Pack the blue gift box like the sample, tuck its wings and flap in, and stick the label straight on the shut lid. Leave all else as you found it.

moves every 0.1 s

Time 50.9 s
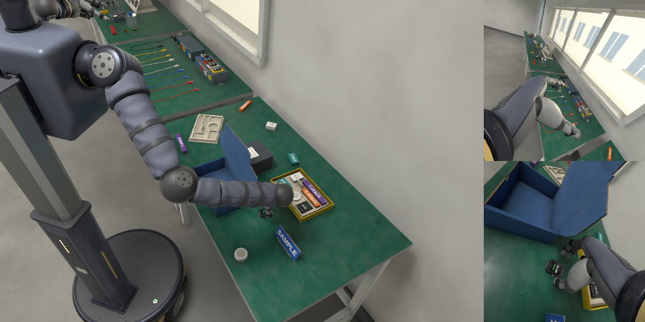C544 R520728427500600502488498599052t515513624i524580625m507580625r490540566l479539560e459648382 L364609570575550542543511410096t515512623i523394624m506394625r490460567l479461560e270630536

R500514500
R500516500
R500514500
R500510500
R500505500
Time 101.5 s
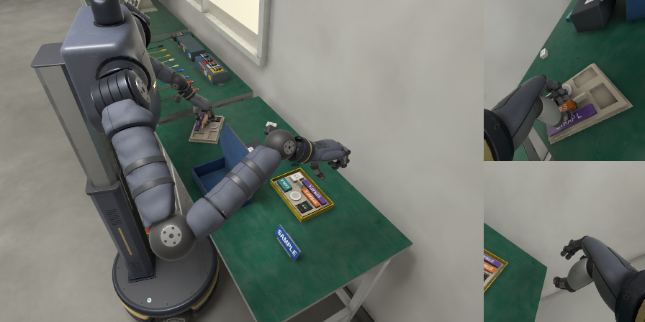C544 R560656404542591500581462545048t515515625i523578625m506578626r490540566l479539560e462641341 L453729557500600500401500511019t514471624i524437625m506436625r490458556l478459551e363638572

Li500498500r500500501l500501501
Li500498500m500499500r500502503l501502503
Lt501501500m500499500r500501506l500502505
Lr500501504
Lm500499500r500500503l500500502
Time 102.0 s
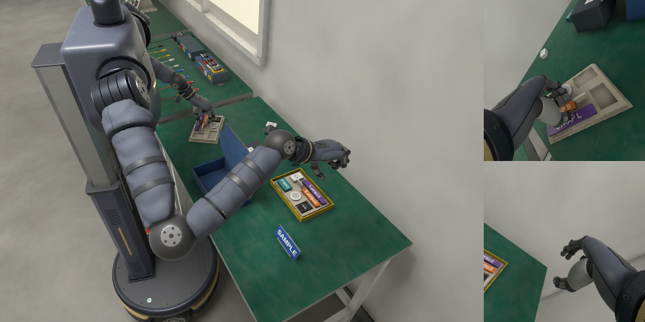C544 R560656404542591500581462545048t515515625i523578625m506578626r490540566l479539560e462641341 L453729557500600500401500511023t515472624i524434625m506434625r490460561l478461555e363638572

Lr500500502l501500502
Lr500500502
L500499500r500500502
L500496500r500500502l500500502
L500491500t500504500i500496500m500496500r500500502
L504479500t500513500i500487500m500488500
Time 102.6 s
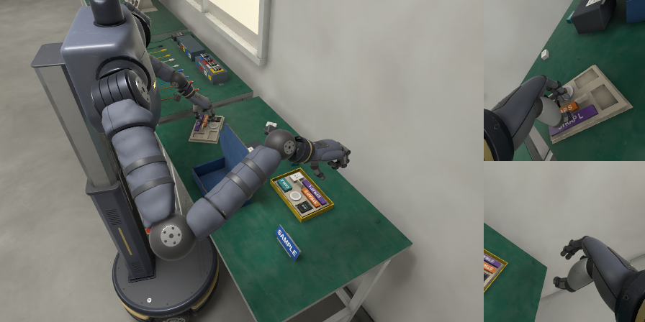C544 R560656404542591500581462545048t515515625i523578625m506578626r490540566l479539560e462641341 L453726557500600500401500511028t515475624i524432625m506431625r490460565l479461559e362637572

L512468499502501499500t500519500i500481500m500481500
L533469498509503493500
L554478497515505488500
L566486496517505486500
L569493497516505486500
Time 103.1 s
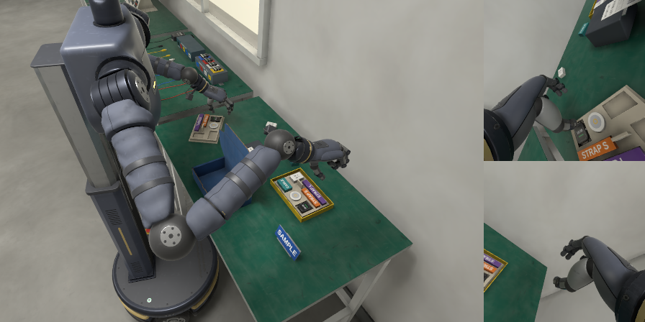C544 R560656404542591500581462545048t515515625i523578625m506578626r490540566l479539560e462641341 L478714556517596520403513519063t515492624i524414625m506414625r490460565l479461559e368648568

L570497497512505491500
L570500498509505498500
L571501499506506505500
L572503499504506509500
L572505499504506509500
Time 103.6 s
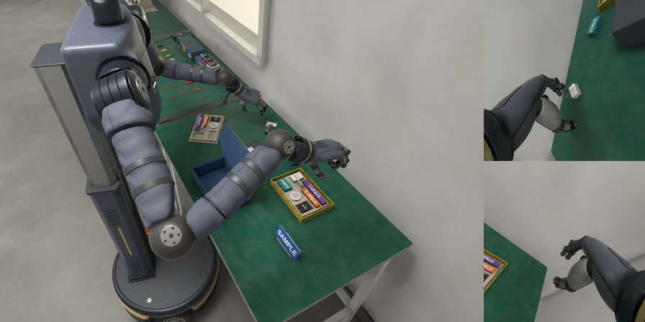C544 R560656404542591500581462545048t515515625i523578625m506578626r490540566l479539560e462641341 L516714556516594532405506531064t515493624i524414625m506414625r490460566l479461559e403663567

L568510498505505506500
L548520498504504503500
L526527499
L509523500
L502514501
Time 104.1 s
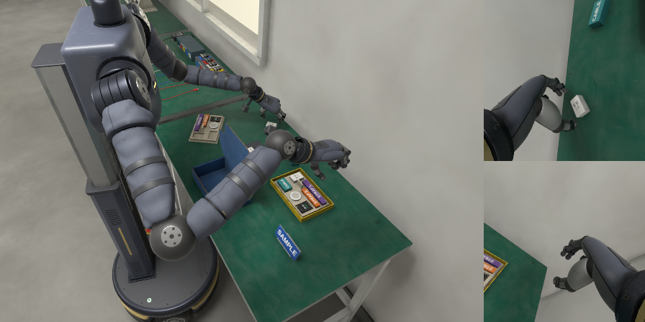C544 R560656404542591500581462545048t515515625i523578625m506578626r490540566l479539560e462641341 L534725556513593535406500535064t515493624i524414625m506414625r490460566l479461559e428665559

hold
hold
hold
hold
L499500500
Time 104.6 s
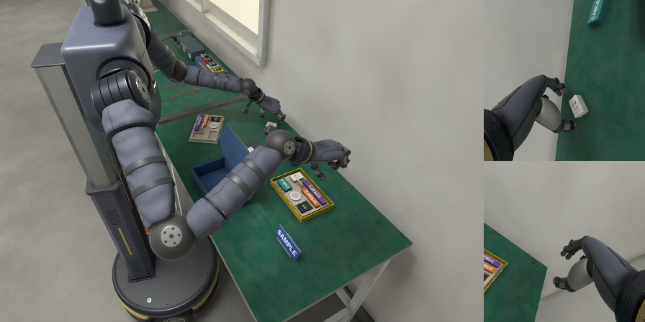C544 R560656404542591500581462545048t515515625i523578625m506578626r490540566l479539560e462641341 L534725556513593535406500535064t515493624i524414625m506414625r490460566l479461559e428665559

hold
hold
hold
L501504500
L501509500
L500514500
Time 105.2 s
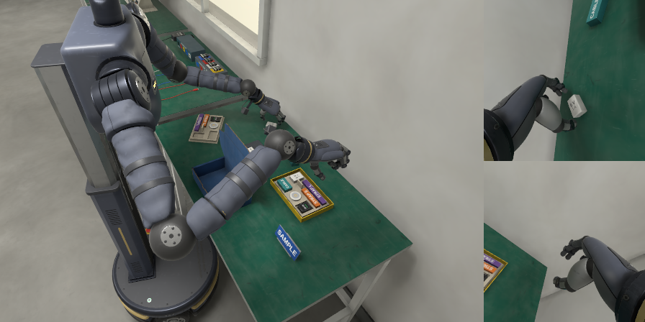C544 R560656404542591500581462545048t515515625i523578625m506578626r490540566l479539560e462641341 L534727556513593535406500535064t515493624i524414625m506414625r490460566l479461559e428665558

L500516501
L500515501
L500511500
hold
L500501500
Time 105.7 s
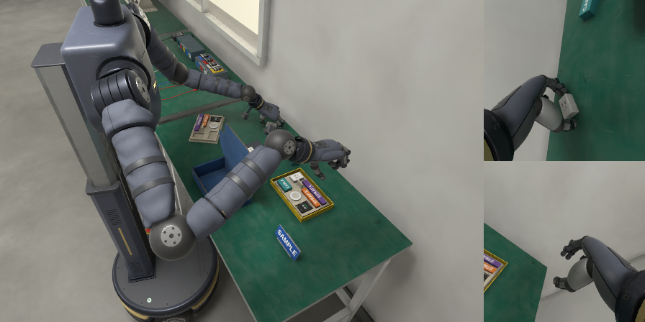C544 R560656404542591500581462545048t515515625i523578625m506578626r490540566l479539560e462641341 L534734556513593535406500535064t515493624i524414625m506414625r490460566l479461559e429666556

hold
Lt500494500i500505500m500505500
hold
Li500505500m500505500
Lt500496500i500505500m500505500
Lt500496500i500505500m500505500
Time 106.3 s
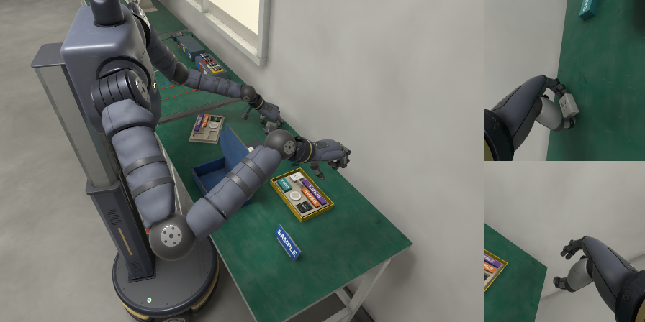C544 R560656404542591500581462545048t515515625i523578625m506578626r490540566l479539560e462641341 L534734556513593535406500535052t515487624i524420625m506420625r490460566l479461559e429666556

Lt500496500i500505500m500505500
Lt500496500i500505500m500505500
Lt500501500i500501500m500505500
Lt500497500i500501500m500501500
Lt501490499i500503499m500502499r500500498l500500499
Lt501484498i499507499m500504498r500500497l501500497
Lm500506498
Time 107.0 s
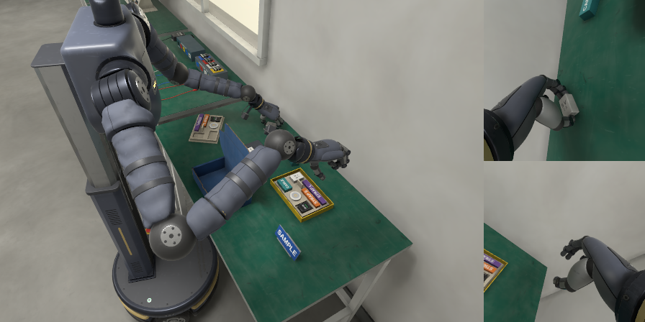C544 R560656404542591500581462545048t515515625i523578625m506578626r490540566l479539560e462641341 L534734556513593535406500535044t515483624i524424625m506424625r490460564l479461558e429666556

Lt501485498i499509499m500508498r500500497l501499497
Lr500500497
Ll500500498
Lr500500497l500500498
hold
Lr500499497l500499498
hold
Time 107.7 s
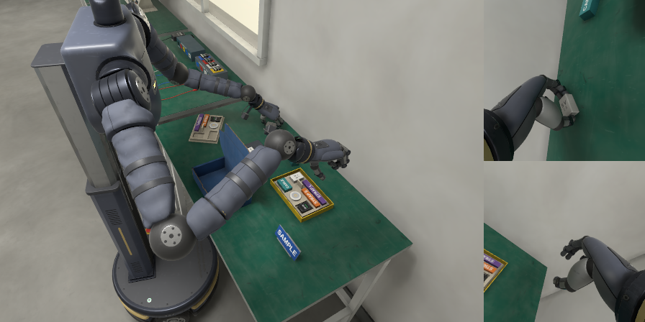C544 R560656404542591500581462545048t515515625i523578625m506578626r490540566l479539560e462641341 L534734556513593535406500535043t515483625i524425626m506425625r491460559l479460553e429666556

L500498500
L500495500r499499499l500499499
L499486500
L497473500
L484466497501499500500r500499499
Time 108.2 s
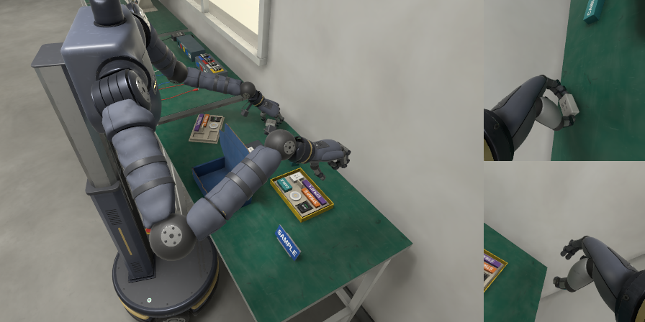C544 R560656404542591500581462545048t515515625i523578625m506578626r490540566l479539560e462641341 L533728556513593535406500535043t515483625i524425626m506425625r490458557l478459552e428666558

L461468491501497499500
L442477487500496498500
L435485486500495499500
L433492486500495500500e440499500
L434497486499495502500
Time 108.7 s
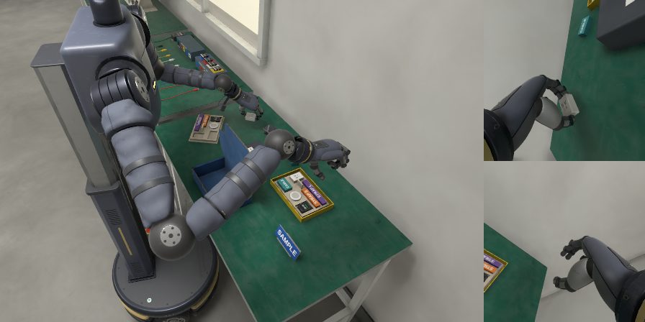C544 R559656404542591501581462545048t515515625i523578625m506578626r490540566l479539560e462641341 L505716550513592537404502528043t515483625i524425626m506425625r490458556l478458551e400665563

L434500486499495502500
L433501486500494502500
L432502485500494501500
L433504485500495501500
L434507486500495501500
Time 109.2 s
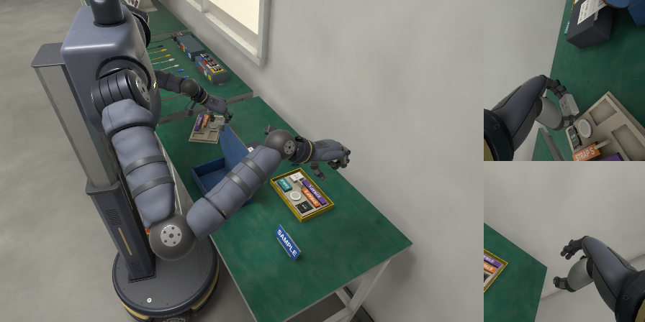C544 R560656404542591500581462545048t515515625i523578625m506578626r490540566l479539560e462641341 L473716543508593536402501520043t515483625i524425626m506425625r490458556l478458551e368658557

L435511486500495500500
L447518489500496500500
L468527493
L487527497500499501500
L497519499
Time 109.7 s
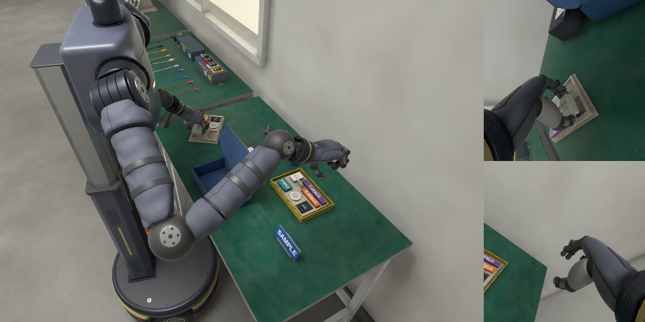C544 R559656404542591501581462545048t515515625i523578625m506578626r490540566l479539560e462641341 L447727537506593537401501513043t515483625i524425626m506425625r490458556l478458551e349651543

L501509500
hold
L500500500
hold
hold
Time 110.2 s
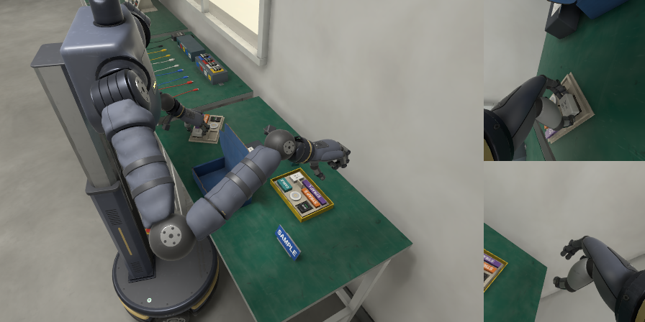C544 R560656404542591500581462545048t515515625i523578625m506578626r490540566l479539560e462641341 L447729537505593537401500513043t515483625i524425626m506425625r490458556l478458551e350652543

hold
hold
L500500500
hold
L500500500499500500500
L501501500
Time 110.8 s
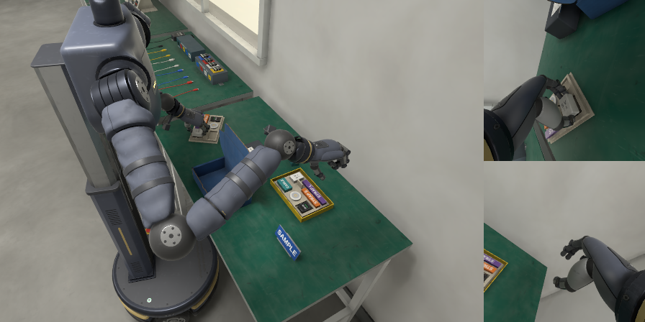C544 R560656404542591500581462545048t515515625i523578625m506578626r490540566l479539560e462641341 L447729537505593536401500513043t515483625i524425626m506425625r490458556l478458551e350652543

L501502500
L500503500
L499504500
L500503500
L500503500
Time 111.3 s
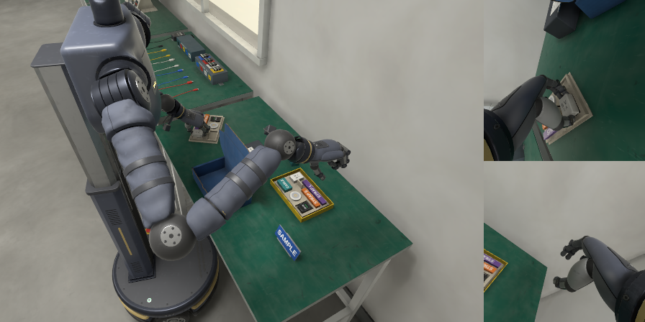C544 R560656404542591500581462545048t515515625i523578625m506578626r490540566l479539560e462641341 L448731537505593536401500513043t515483625i524425626m506425625r490458556l478458551e350653543

hold
Lt500488498i500506499m500505499r500499500
Lt500496500i500502500m500501500r500499500
Lt500501500i500499500m500499500r500501500
Lt500502500i500497500m500498500r500501500
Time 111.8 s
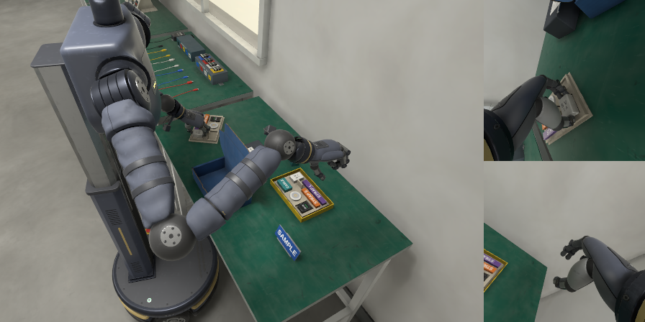C544 R560656404542591500581462545048t515515625i523578625m506578626r490540566l479539560e462641341 L448731537505593536401500513045t515485625i524425626m506424625r490457556l478458551e350653542

Lt500503500i500496500m500497500
Lt500503500i500495500m500496500
Li500495500
Li500494500
hold
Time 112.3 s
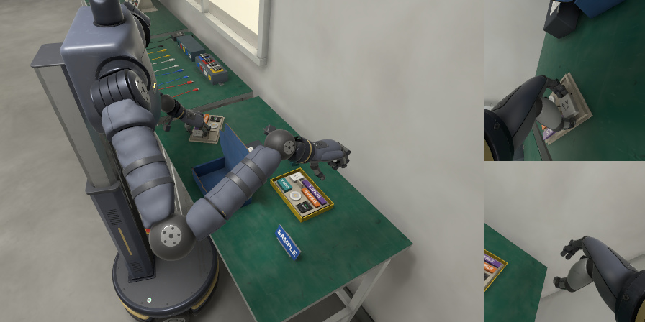C544 R560656404542591500581462545048t515515625i523578625m506578626r490540566l479539560e462641341 L448731537505593536401501513053t515488625i523421625m506420625r490458556l478458551e350653542

Li501495500
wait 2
L500497500i501496501
L500491500t500499500i501498501r500502510l501502508
L501477500t500494500i500504500m500502500r500502509
L504464498500499500500t501489499i499508499m500504499r500500505l500501504
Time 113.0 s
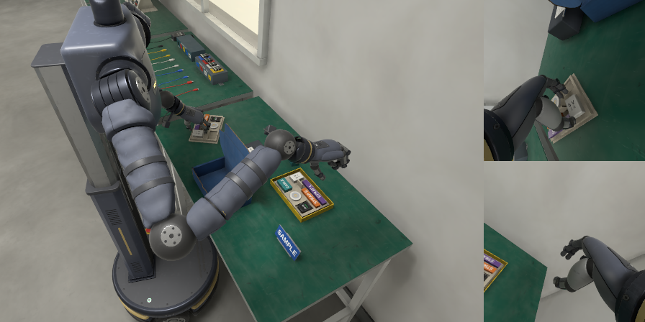C544 R560656404542591500581462545048t515515625i523578625m506578626r490540566l479539560e462641341 L448724537505593536401500513050t515486625i524420626m506421625r490460564l479461558e350651544

L519455493497498500500t500499499i500500499m500500501r500500502l500500502e511501518
L536454487494497499500t500502500i500499500m500499501e528517518
L551463482491496496500r500500502e538532505
L558474479489496492500
L561483477488496486500i500501500
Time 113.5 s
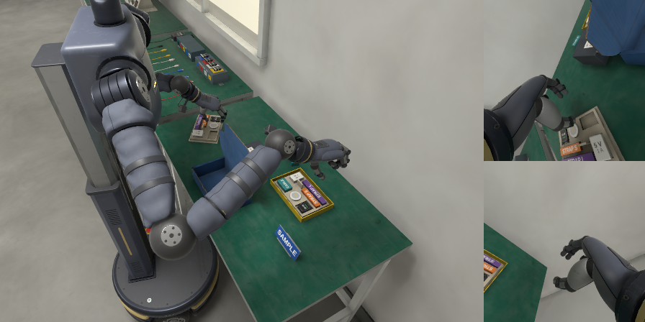C544 R560656404542591500581462545048t515515625i523578625m506578626r490540566l479539560e462641341 L468706530509596525401508507050t515485624i524420625m506421626r490460566l479461559e364661548

L562489477487497481500
L562494477485497481500
L562498478483498484500
L564500478482499492500
L567501478482499500500
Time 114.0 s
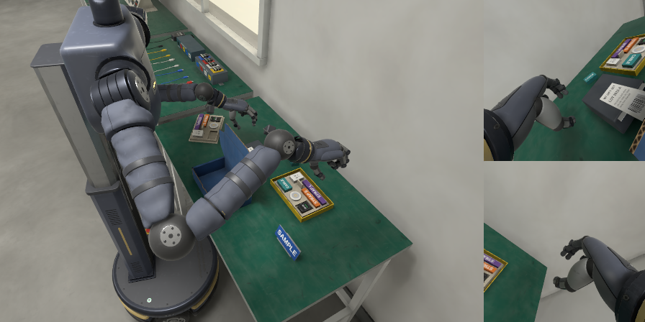C544 R559656404542591500581462545048t515515625i523578625m506578626r490540566l479539560e462641341 L506703515534594496406534495050t515486624i524421625m506421626r490460566l479461559e386676537

L568503478483498508500
L568505478484497514500
L567508476485497517500e588493495
L566513476486497516500e586480507
L562522479488496512500e576473510
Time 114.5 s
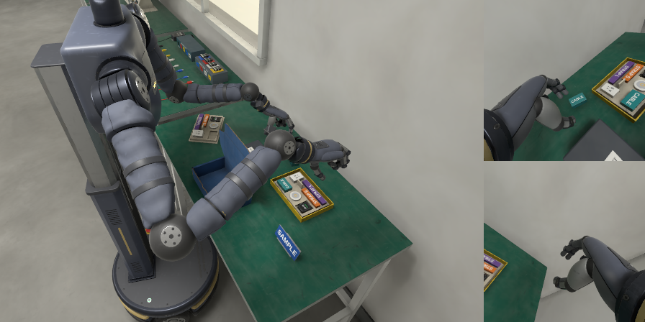C544 R560656404542591500581462545048t515515625i523578625m506578626r490540566l479539560e462641341 L541708502511595470401506484050t515486624i524421625m506421626r490460566l479461559e431675535

L554531484490495507500e560474500
L533538491494496503500e535484490
L513540497
L501531500
L498517500
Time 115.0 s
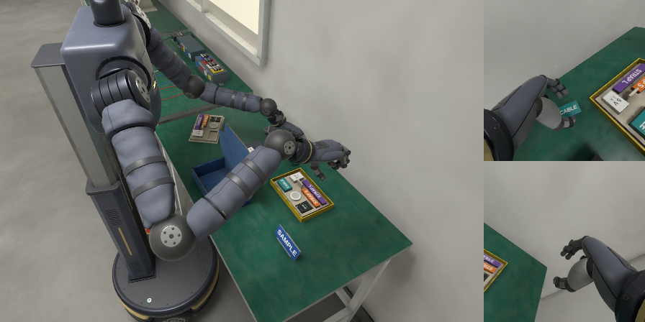C544 R560656404542591500581462545048t515515625i523578625m506578626r490540566l479539560e462641341 L553724498508593464402500480050t515486624i524421625m506421626r490460566l479461559e449668532

L499507501
L500503501
hold
hold
L499500500
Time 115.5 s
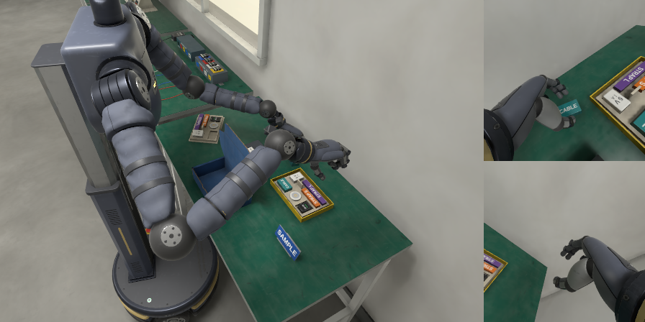C544 R560656404542591500581462545048t515515625i523578625m506578626r490540566l479539560e462641341 L553725498508593464402500480050t515486624i524421625m506421626r490460566l479461559e449668531

hold
hold
hold
L500504501
L500508501
L501513500
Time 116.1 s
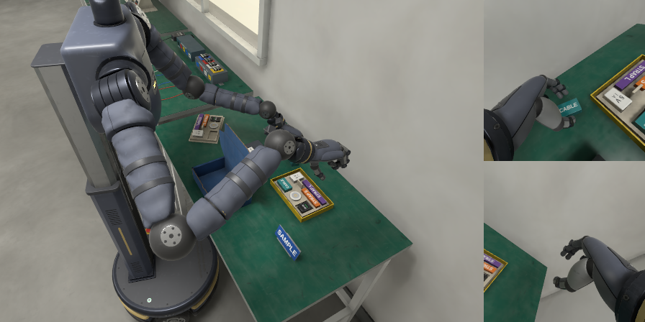C544 R560656404542591500581462545048t515515625i523578625m506578626r490540566l479539560e462641341 L553727498508593464402500480050t515486624i524421625m506421626r490460566l479461559e449668531

L501516500499500500500
L500515501
L500511501
L500505500
hold
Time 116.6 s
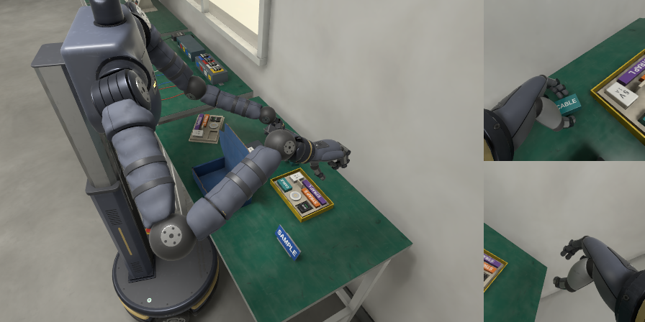C544 R560656404542591500581462545048t515515625i523578625m506578626r490540566l479539560e462641341 L553734498508593463402500480050t515486624i524421625m506421626r490460566l479461559e450667529

hold
Lt500495500i500505500m500506500
hold
Lt500495500i500505500m500506500
Lt500496500i500505500m500506500
Lt500496500i500505500m500506500
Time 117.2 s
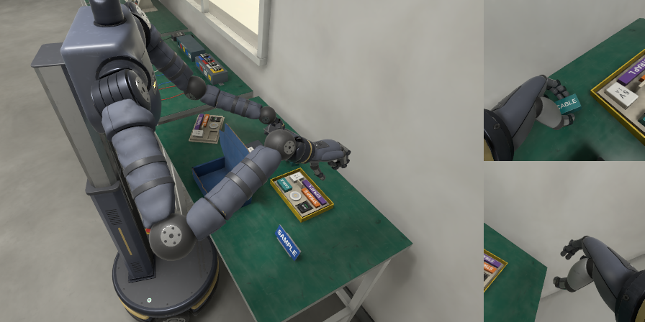C544 R560656404542591500581462545048t515515625i523578625m506578626r490540566l479539560e462641341 L553733498508593463402500480037t515480625i524427625m506428626r490460566l479461559e450667529

Lt500496500i500505500m500506500
Lt500495500i500505500m500506500
Lt500500499i500505500m500501499
Lt500497500i500501500m500503499
Lt500492498i499502499m500504498r500500499l500500499
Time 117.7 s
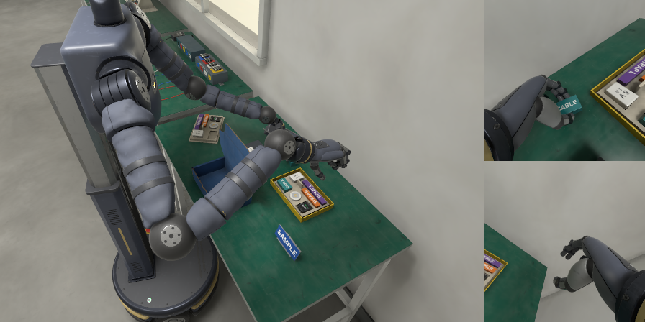C544 R560656404542591500581462545048t515515625i523578625m506578626r490540566l479539560e462641341 L553733498508593463402500480032t515479625i524433626m506433626r490460566l479461559e450667529

Lt501487498i499503499m500506498r500500497l500500497
Lt501486497i499505499m500506498
Lm500507498r500500497
Lr500500497l501499498
Ll501499498
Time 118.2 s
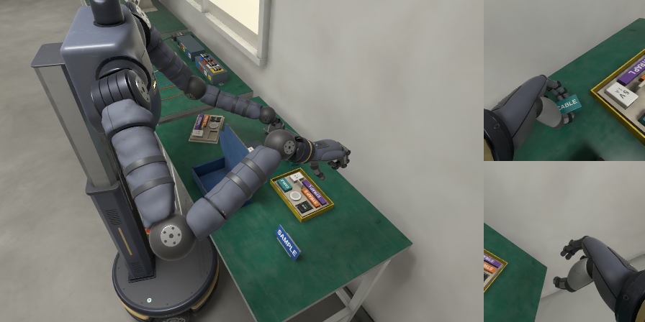C544 R560656404542591500581462545048t515515625i523578625m506578626r490540566l479539560e462641341 L553733498508593463402500480029t515477624i523432626m506433626r490460562l479460556e450667529

Lr500500497l501499498
Lr500500497l500500498
hold
Lr499499497l500500498
L500498500
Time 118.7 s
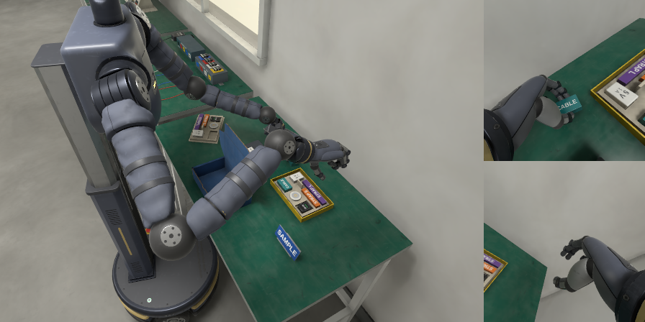C544 R560656404542591500581462545048t515515625i523578625m506578626r490540566l479539560e462641341 L553733498508593463402500480029t515477624i523432626m506433626r490459558l479459553e450667529

L500495500
L500484501r500499499l500499499
L499469501
L489457505500501499500
L472452512500503498500t500488498r500498499
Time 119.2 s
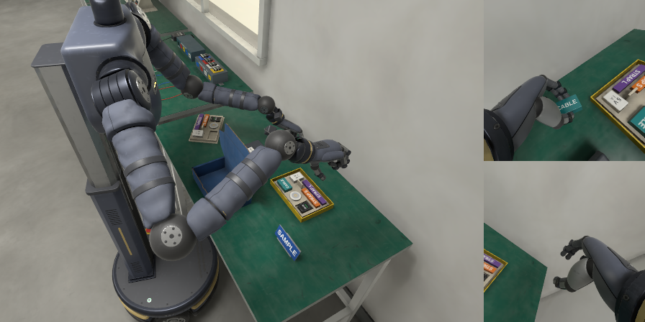C544 R560656404542591501581462545048t515515625i523578625m506578626r490540566l479539560e462641341 L552721499508593463402501480029t515477624i523432626m506433626r490458556l478458551e447669533

L456457521500505497500
L444468526500507495500e446503548
L438480529500508494500e440497550
L436488529500508495500e438489549
L436494529500509499500e443480547
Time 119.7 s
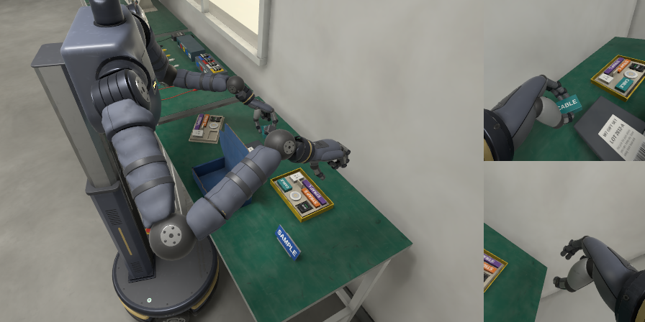C544 R560656404542591501581462545048t515515625i523578625m506578626r490540566l479539560e462641341 L520706514512592463401510493029t515477625i523432626m507433626r490457556l478458551e418669557

L436498529500509505500e451470547
L436501530499509508500e455461545
L436503531499509506500e455453543
L436507531499508503500
L437511530500508502500
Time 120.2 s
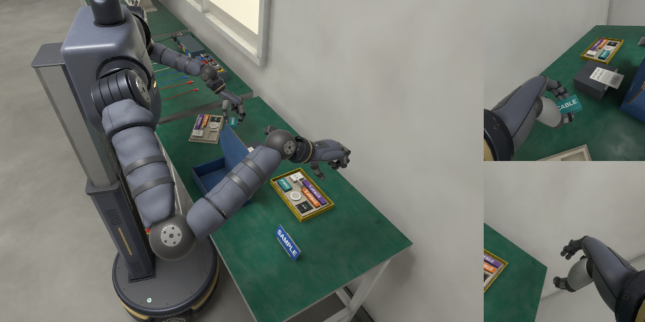C544 R560656404542591501581462545048t515515625i523578625m506578626r490540566l479539560e462641341 L489707528500592462400502507029t515477625i523432626m507433626r490457556l478458551e392648579

L441517528500508501500
L447526524499507500500
L459534520499505500500
L478540512
L493537505
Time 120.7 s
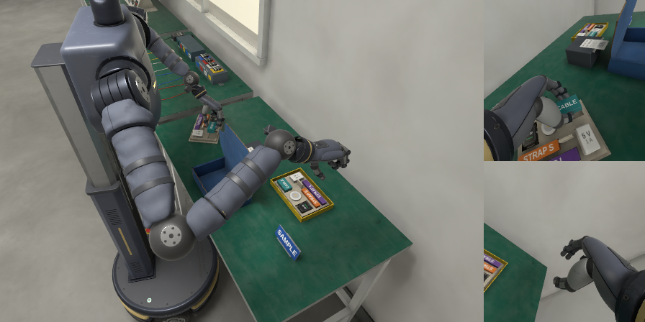C544 R560656404542591500581462545048t515515625i523578625m506578626r490540566l479539560e462641341 L465721539496592462401502517029t515477625i523432626m507433626r490457556l478458551e386629588

L498525500
L499512500
L500504500
hold
hold
hold
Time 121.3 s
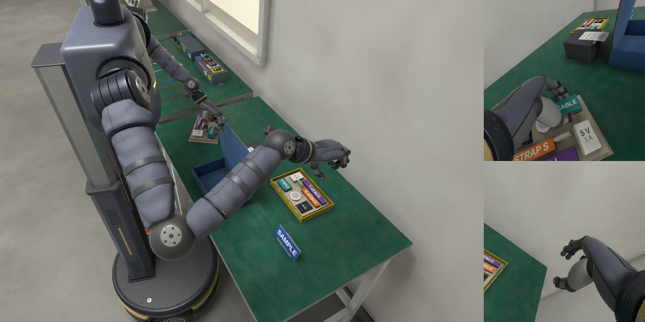C544 R560656404542591500581462545048t515515625i523578625m506578626r490540566l479539560e462641341 L464729539495592461401502517029t515477625i523432626m507433626r490457556l478458551e386635585

hold
L500500500501500500500
L501500500501499501500
L501500500501499501500
L500500500501499501500
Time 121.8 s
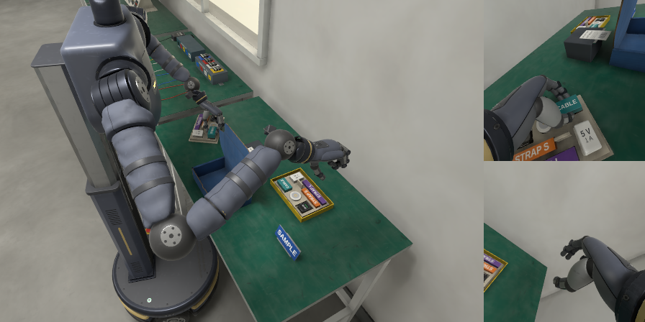C544 R560656404542591500581462545048t515515625i523578625m506578626r490540566l479539560e462641341 L464729539495593463401501516029t515477625i523432626m507433626r490457556l478458551e386635586

L500501500
L500502500
L500504499
L500505500
L500505500
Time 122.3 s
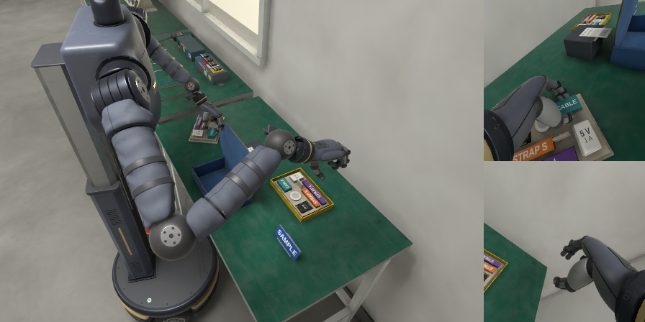C544 R560656404542591500581462545048t515515625i523578625m506578626r490540566l479539560e462641341 L464730539494593463401500516029t515477625i523432626m507433626r490457556l478458551e386636585

L500503500
L500502500
Lt500491498i500504499m499505499
Lt500497500i500501500m500502500
Lt500501500i500499500m500499500
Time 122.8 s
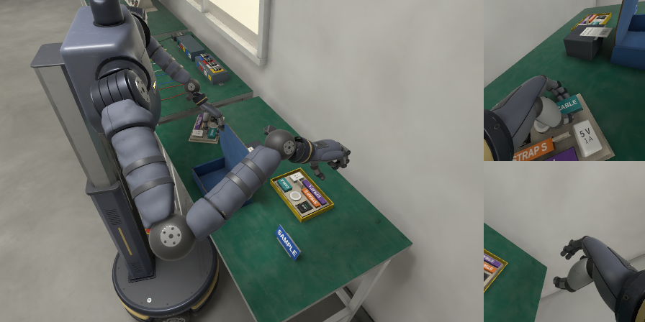C544 R560656404542591500581462545048t515515625i523578625m506578626r490540566l479539560e462641341 L464731539495593463401501516030t515479625i524432626m506434625r490457556l478458551e387637585

Lt500502500i500497500m500497500
Lt500502500i500496500m500496500
Lt500503500i500495500m500494501
Li500496500m500492501r500502504l500501501
Lt500500499m500491501l501502506
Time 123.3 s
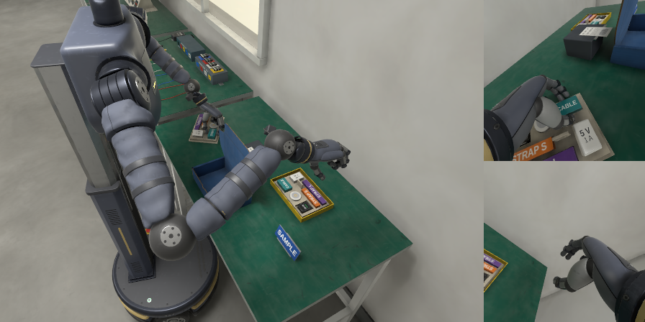C544 R560656404542591500581462545048t515515625i523578625m506578626r490540566l479539560e462641341 L464731539495593463401501516039t515482625i524426626m507430625r490458558l478459552e387637585

Lm500492501r500502507
Lt500498500r500500504l500501503
Lt500499500m500501500r500500504l500500502
Lm500503500l500500502
Lr500500502
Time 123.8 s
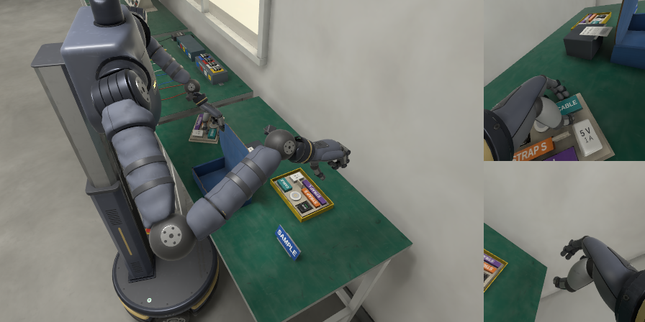C544 R560656404542591500581462545048t515515625i523578625m506578626r490540566l479539560e462641341 L464731539494593463401500516040t515480624i524426626m507425626r490459564l479461558e387637585

Lr500500502l500500502
Lr500501501
L500499500r500501501
L500496500
L500493500
L500489500
L499486500
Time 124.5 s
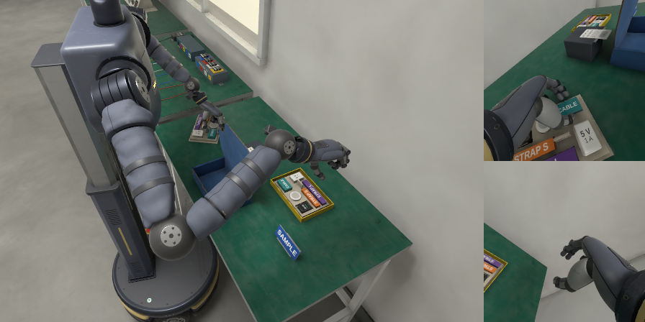C544 R560656404542591500581462545048t515515625i523578625m506578626r490540566l479539560e462641341 L464729539495593463401500516039t515480624i524426626m507426626r490460566l478461560e386635586

L496487499499501498500
L492490498498501496500
L489495498498502494500
L488498499498502493500e480503493
L488499498498502493500e473510486
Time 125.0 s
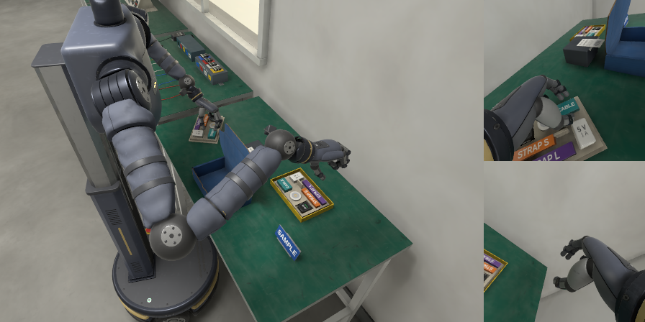C544 R560656404542591501581462545048t515515625i523578625m506578626r490540566l479539560e462642341 L460724538501592461402509518039t515480624i524426626m507426626r490460566l478461560e382631586

L488499499498502493500
L485499499498503491500
L483499500498503490500
L488501500499502493500
L495504500
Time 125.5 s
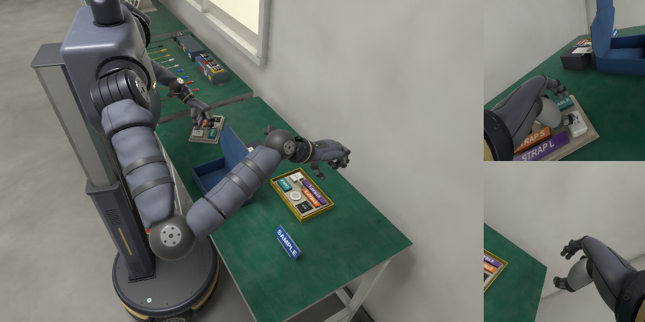C544 R559656404542591501581462545048t515515625i523578625m506578626r490540566l479539560e462641341 L454724538513590457405523521039t515480624i524426626m507426626r490460566l478461560e363639572

L500506500
L502507500
L501505500
L499503500500500500500
L499503500t498501500
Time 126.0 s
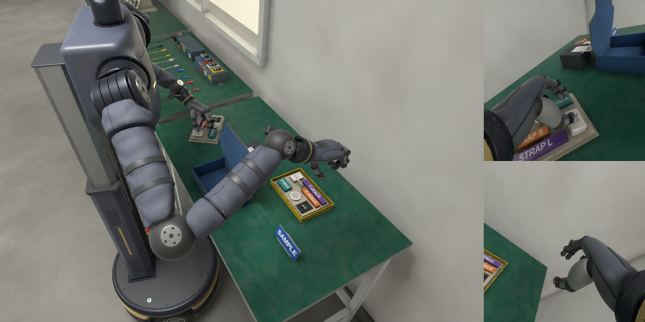C544 R560656404542591501581462545048t515515625i523578625m506578626r490540566l479539560e462641341 L454726538513590457405524522037t517479624i524426626m507426626r490460566l478461560e363641570

L500503499t497502501
L500503499
L500503499t496504501
L499503499t495505500
hold
